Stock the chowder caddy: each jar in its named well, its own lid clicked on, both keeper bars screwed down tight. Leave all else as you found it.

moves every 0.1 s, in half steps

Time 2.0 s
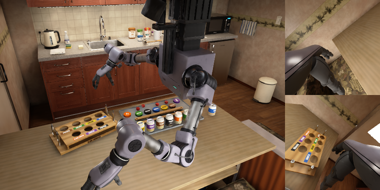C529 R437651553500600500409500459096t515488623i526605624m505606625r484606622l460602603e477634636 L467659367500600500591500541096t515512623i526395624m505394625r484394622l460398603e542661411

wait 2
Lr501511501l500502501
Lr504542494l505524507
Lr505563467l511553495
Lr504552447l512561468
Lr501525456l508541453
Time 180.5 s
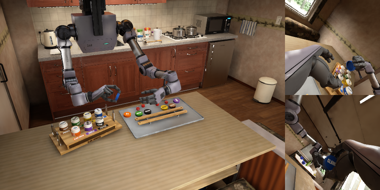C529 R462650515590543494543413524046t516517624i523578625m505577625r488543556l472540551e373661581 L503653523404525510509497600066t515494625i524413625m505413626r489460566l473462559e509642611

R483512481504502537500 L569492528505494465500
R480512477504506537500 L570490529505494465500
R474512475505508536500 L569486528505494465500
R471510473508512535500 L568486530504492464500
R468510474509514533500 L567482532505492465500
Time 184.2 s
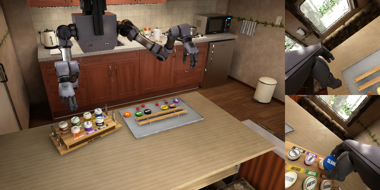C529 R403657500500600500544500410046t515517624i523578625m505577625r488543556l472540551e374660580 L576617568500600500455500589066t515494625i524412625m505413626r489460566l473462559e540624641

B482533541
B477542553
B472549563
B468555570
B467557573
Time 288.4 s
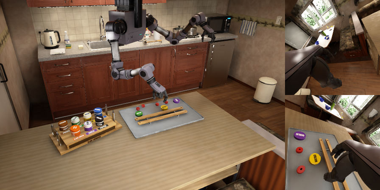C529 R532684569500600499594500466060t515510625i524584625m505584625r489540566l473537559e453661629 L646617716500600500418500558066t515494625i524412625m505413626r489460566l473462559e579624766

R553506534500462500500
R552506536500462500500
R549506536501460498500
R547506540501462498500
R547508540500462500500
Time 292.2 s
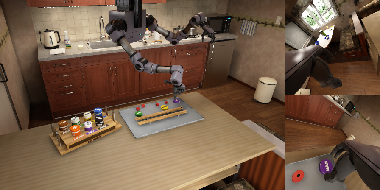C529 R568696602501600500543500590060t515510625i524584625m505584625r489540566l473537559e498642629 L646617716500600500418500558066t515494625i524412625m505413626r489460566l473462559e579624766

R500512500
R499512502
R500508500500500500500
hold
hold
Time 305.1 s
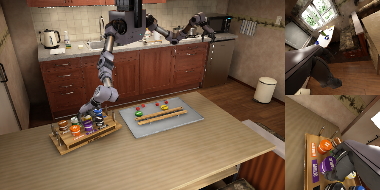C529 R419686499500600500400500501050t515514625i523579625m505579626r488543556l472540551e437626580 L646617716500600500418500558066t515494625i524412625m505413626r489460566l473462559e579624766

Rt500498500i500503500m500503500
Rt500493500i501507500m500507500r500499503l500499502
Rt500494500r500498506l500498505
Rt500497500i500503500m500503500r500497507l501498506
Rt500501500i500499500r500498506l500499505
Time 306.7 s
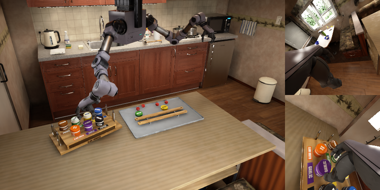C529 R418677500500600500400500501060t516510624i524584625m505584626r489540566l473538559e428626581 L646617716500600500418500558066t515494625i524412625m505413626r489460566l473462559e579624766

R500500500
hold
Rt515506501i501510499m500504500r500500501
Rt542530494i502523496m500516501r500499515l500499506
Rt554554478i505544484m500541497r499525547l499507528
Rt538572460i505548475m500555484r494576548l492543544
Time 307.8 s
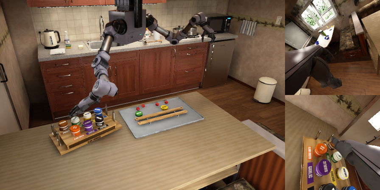C529 R418677500500600500400500501024t558601577i529633608m505647609r481638604l457617591e428626581 L646617716500600500418500558066t515494625i524412625m505413626r489460566l473462559e579624766

Rt490472513i493433524m500413506r507431512l508462513
Rt478460509i492424512m500405470r508406478l515427495
Rt468456498i495449501m500435450r506424454l514429471
Rm500477460r502467452l508458460
Rt484481494i499493498
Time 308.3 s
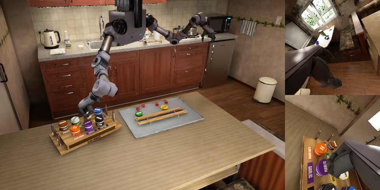C529 R418677500500600500400500501000t531550586i520546624m505544577r489540571l473538568e428626581 L646617716500600500418500558066t515494625i524412625m505413626r489460566l473462559e579624766

Rt492494495i500499500m500499496r500500492
R500502500t492498496i500499500r500500497l500500495
R500510500t497499498l500500496
R500520500t499499498
R500526500t499499498
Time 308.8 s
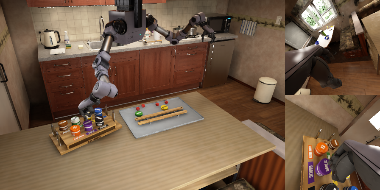C529 R418680500500600501400500501000t521544581i520547624m505544575r489540566l473537560e429626581 L646617716500600500418500558066t515494625i524412625m505413626r489460566l473462559e579624766

R500526500l500500499
R500520500
R500516500
R500518500
R503522504i500501501
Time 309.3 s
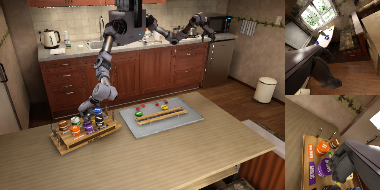C529 R417683500499600500400499501000t521544580i520543623m505544575r489540566l473537559e432627581 L646617716500600500418500558066t515494625i524412625m505413626r489460566l473462559e579624766

R505526504i500504502
R506530505
R509530504
R509530509
R510526511i501509504
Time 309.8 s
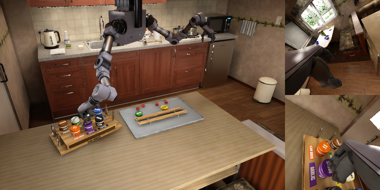C529 R417684499499600499400499501000t521544580i520540621m505544575r489540566l473537559e433627581 L646617716500600500418500558066t515494625i524412625m505413626r489460566l473462559e579624766

R510522511i501510504
R508512511i501511504
R506504510i501512504
R503492508i501512504
R499482506i501510503
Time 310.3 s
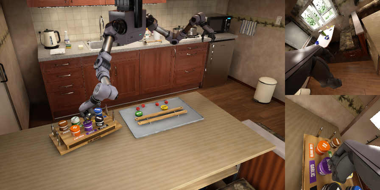C529 R418682500500600500400500501000t521544580i521550626m505544575r489540566l473537559e431627582 L646617716500600500418500558066t515494625i524412625m505413626r489460566l473462559e579624766

R499474502i501506502
R500472500i500497499
R500480500i500496499
R498488499
R500494500
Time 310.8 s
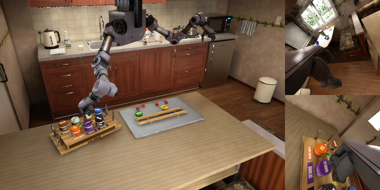C529 R418677500500600500400500501000t521544580i520548625m505544575r489540566l473537559e428626581 L646617716500600500418500558066t515494625i524412625m505413626r489460566l473462559e579624766

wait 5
R502502501
hold
hold
hold
hold
Rt500501508i501509503m500500504
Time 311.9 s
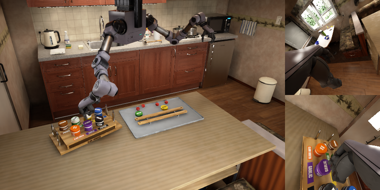C529 R418677500500600500400500501000t521544580i520547625m505544575r489540566l473537559e428626581 L646617716500600500418500558066t515494625i524412625m505413626r489460566l473462559e579624766

Rt498493528i502522505m500505522
Rt496470542i504542503m500528543
Rt495446534i505550497m500552544
Rt496451517i504537496m500552529
Rt499472502i502520495m500538509
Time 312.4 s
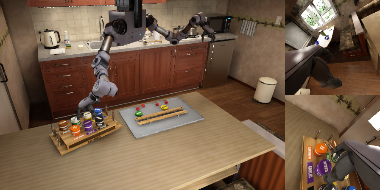C529 R418677500500600500400500501080t516499625i525599626m505588625r489540566l473537559e428626581 L646617716500600500418500558066t515494625i524412625m505413626r489460566l473462559e579624766

Rt499489498i501506498m500519501
Rt500496499
Ri500501500
hold
hold
Rt500501500i499494501m500498499
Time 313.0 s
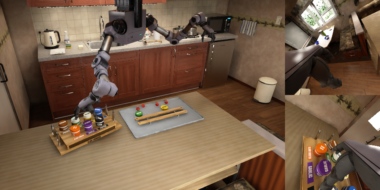C529 R418677500500600500400500501096t515488623i526606624m505607626r489540566l473537559e428626581 L646617716500600500418500558066t515494625i524412625m505413626r489460566l473462559e579624766

Rt500505501i499490501m500495499
Rt500508501i499488501m500491500
Rt500510501i499489500m500490500
Rt500511500i499490500m500489500
Rt500511500i500495500m500489500
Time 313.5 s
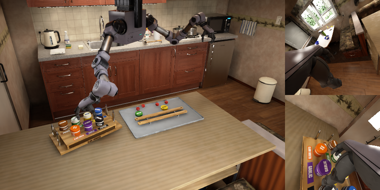C529 R418677500500600500400500501078t515499624i524590625m505595625r489540566l473537559e428626581 L646617716500600500418500558066t515494625i524412625m505413626r489460566l473462559e579624766

Rt500511500i499495500m500489500
Rt500506500i500496500m500495500
Rt500501500i500499500m500499500
Rt500507500i500496500m500497500r500500499l500500499
Rt500501500i500499500m500499500l500501500
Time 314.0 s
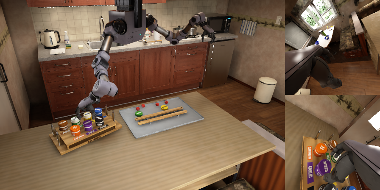C529 R418677500500600500400500501062t515509624i524585625m505586625r489540566l473537559e428626581 L646617716500600500418500558066t515494625i524412625m505413626r489460566l473462559e579624766

Rt500504500i500497500m500498500l500501500
Rt500498500i500501500l500500501
Rr500500501
Ri500501500
hold
R502502496
R505506494
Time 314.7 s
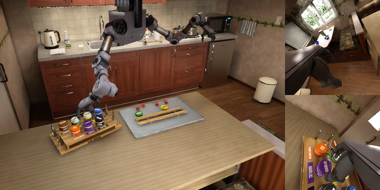C529 R418678500500600501400500501059t515510624i524584625m505584625r489540566l473538560e429626581 L646617716500600500418500558066t515494625i524412625m505413626r489460566l473462559e579624766

R505512494
R504516495
R502520496
R504524497
R500524500
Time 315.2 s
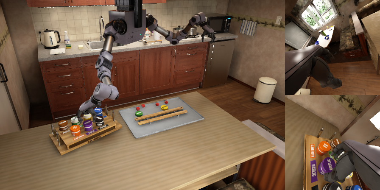C529 R419683499500600501400500501059t515510624i524584625m505584625r489540566l473538560e434626580 L646617716500600500418500558066t515494625i524412625m505413626r489460566l473462559e579624766

R500522500t500502500i500498500m500498500
R500518500t500505500i499495500m500495500
R500514500t500509500i499491500m500492500
Rt500511500i499490500m500490500
Rt500507500i499493500
Rt501510499i500497500m500497499r500500498l500500499
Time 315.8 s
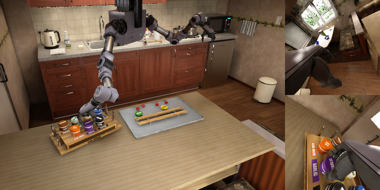C529 R419686499500600500400500501048t515514625i523577626m505578626r489540566l473538560e437627580 L646617716500600500418500558066t515494625i524412625m505413626r489460566l473462559e579624766

Rt502522496i499493499m500493498r500500497l500500497
Rt502530493i499488498m500489496
Ri499487497m500488496r500500497
Rt502530493i499483497m500484496r500500497l500500498
Rm500484496l500500498
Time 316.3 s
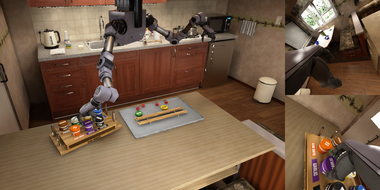C529 R419686499500600500400500501046t515517624i523577625m505578625r489540562l473538557e437627580 L646617716500600500418500558066t515494625i524412625m505413626r489460566l473462559e579624766

R500496500i499484497r500500497l500500498
Rt503530492l500500498
R500492500r500501497l500501498
R500492500
R500492500t504530492r500501498l500501498
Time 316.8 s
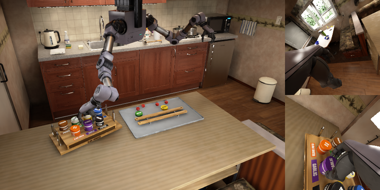C529 R419685499500600500400500501046t514516624i523577626m505578625r488541558l473539553e436627581 L646617716500600500418500558066t515494625i524412625m505413626r489460566l473462559e579624766

R500494500
Rr500501498l500501498
hold
hold
R500504500
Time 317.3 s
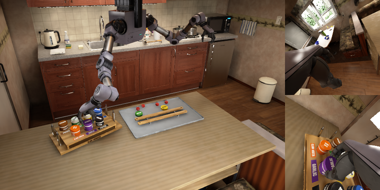C529 R419684499500600500400500501046t515516624i523577626m505577625r488542556l472540551e435627581 L646617716500600500418500558066t515494625i524412625m505413626r489460566l473462559e579624766

R500508500
R500512500
R500512500t502523495i499488498m500488497r500501500l500501500
R500510500t501508499i500496499m500496499l500501500
R500508500t500499500i500501500m500501500r500499500l500499500
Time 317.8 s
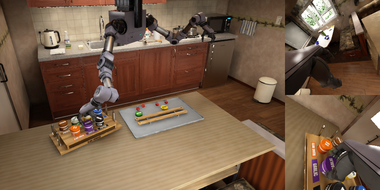C529 R419686499500600500400500501047t515515624i523577625m505577625r488543556l472540551e437627580 L646617716500600500418500558066t515494625i524412625m505413626r489460566l473462559e579624766

Rr500499500l500499500
Ri500501500m500501500
R500500500t501500500i500501500m500501500
R500492500t500498500i500503500m500503500
R504474500t500493500i501507500m500507500r500499503l500499502
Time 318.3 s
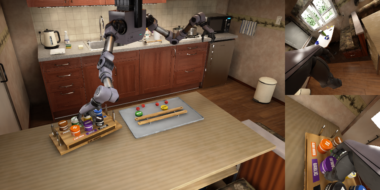C529 R419686499500600501400500501053t515513624i523580625m505581625r488542556l472539551e437627580 L646617716500600500418500558066t515494625i524412625m505413626r489460566l473462559e579624766

R512454497t500494500r500499505l500499505
R538438494500494500500t500497500i500503500m500503500r500498506l500499505
R567432490500486500500m500499500r500499506l500499505
R589446489500474500500t500501500i500499500r500500505l500499504
R603464489501466498500t500501500i500499500
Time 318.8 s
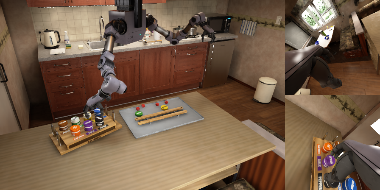C529 R434671497500600500401500488061t515509624i524584625m505584625r489540564l473537558e438626580 L646617716500600500418500558066t515494625i524412625m505413626r489460566l473462559e579624766

R609484494503462499500r500500502
R617494496500460500500
R616506502500462500500
R616512506500464500500
R616514513500466500500
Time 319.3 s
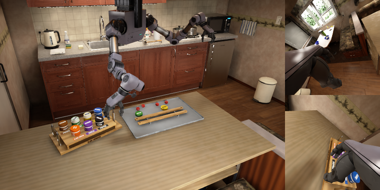C529 R461671496499600501409500458060t515509624i524584625m505584625r489540566l473537559e454630583 L646617716500600500418500558066t515494625i524412625m505413626r489460566l473462559e579624766

R612516520498470499500
R612520529499472497500
R610520534501476498500
R608520542500480500500
R602518550500484500500
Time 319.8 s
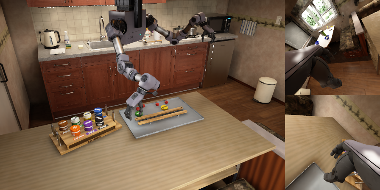C529 R492676504499600500422500437060t515509624i524584625m505584625r489540566l473537559e470634591 L646617716500600500418500558066t515494625i524412625m505413626r489460566l473462559e579624766

R598518560500488500500
R595520567500492500500
R589520573
R584520580500502500500
R575518584500506500500
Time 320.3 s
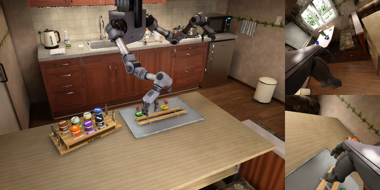C529 R516681523499600500425499434060t515509624i524584625m505584625r489540566l473537559e484638603 L646617716500600500418500558066t515494625i524412625m505413626r489460566l473462559e579624766

R570518591501508498500
R563518596501512498500
R560518602500516500500
R555518603500520500500
R548520604502522501500
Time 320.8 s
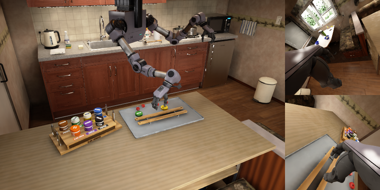C529 R532685548500600500416500445060t515509624i524584625m505584625r489540566l473537559e494640618 L646617716500600500418500558066t515494625i524412625m505413626r489460566l473462559e579624766

R541522606502524501500
R538524606502524501500
R534528607500518500500
R528532595500510500500
R519536568
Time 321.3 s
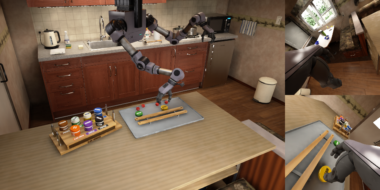C529 R541692574499600500409499458060t515509624i524584625m505584625r489540566l473537559e501641634 L646617716500600501418500558066t515494625i524412625m505413626r489460566l473462559e579624766

R508534535
R503528512
R500522504
R500512500
R500506500
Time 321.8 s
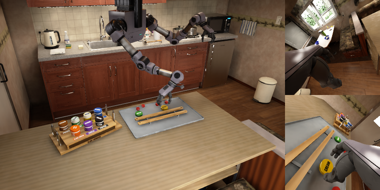C529 R542698577499600500409500458060t515509624i524584625m505584625r489540566l473537559e501642636 L646617716500600500418500558066t515494625i524412625m505413626r489460566l473462559e579624766

hold
hold
hold
R501504498
R501510498500502500500
R500518500
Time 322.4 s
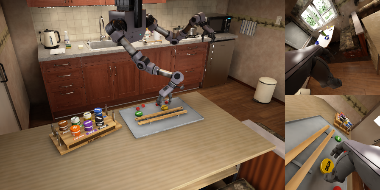C529 R542699577499600500409500459060t515509624i524584625m505584625r489540566l473537559e501641636 L646617716500600500418500558066t515494625i524412625m505413626r489460566l473462559e579624766

R500522500
R500526500
R500524500t500502500i500498500m500498500
R500518500t500505500i500495500m500495500
R500514500t500508500i499492500m500492500
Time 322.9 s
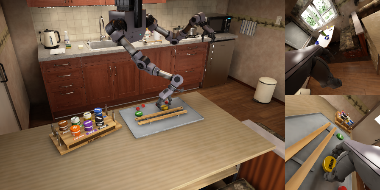C529 R542705577499600500409500459054t515512624i524581625m505581625r489540566l473537559e502641635 L646617716500600500418500558066t515494625i524412625m505413626r489460566l473462559e579624766

Rt500511500i499490500m500490500
Rt500511500i499490500m500490500
Rt500509499i500497499m500497499r500500499l500500499
Rt501521496i500493498m500493497r500500497l500500498
Rt503531492i499489497m500489495l500500497
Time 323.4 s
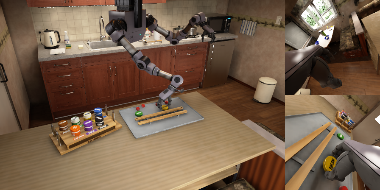C529 R542706577500600500409500459047t515516624i523577625m505578625r489540564l473537558e502641634 L646617716500600500418500558066t515494625i524412625m505413626r489460566l473462559e579624766

Rt503528493i499487498m500487496r500500497
R500498500t503529493i499484497m500484496r500500497l500500498
R499484493l500500498
R498468481500498500500r500500497l500500498
R492452456500492500500
